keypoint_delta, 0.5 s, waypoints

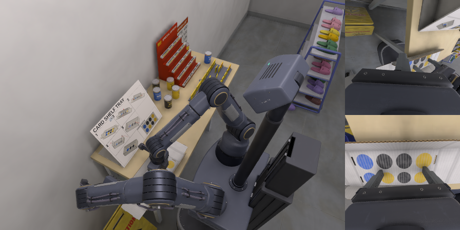R -80 1011 457, 0 100 0, 48 0 88, 110. L -249 980 367, 30 83 47, 45 -56 70, 0. Base. Camera 1851, -1 79 62, 100 2 0

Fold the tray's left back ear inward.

R500511499499504503506495509 L548512483505497502505498502 B500500500
